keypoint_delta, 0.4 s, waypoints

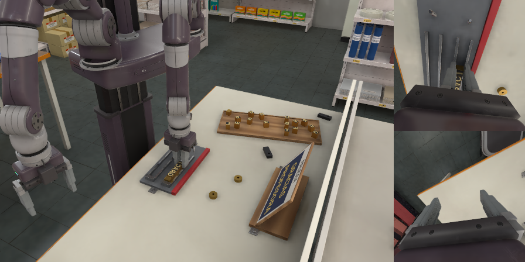R -361 578 567, 0 100 1, 69 -1 73, 94. L -64 718 861, 0 100 1, 89 0 -46, 19. Base. Camera 751, -1 57 82, 100 2 0

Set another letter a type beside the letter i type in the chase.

R500500500 L500499500509499495491499504 B500500500
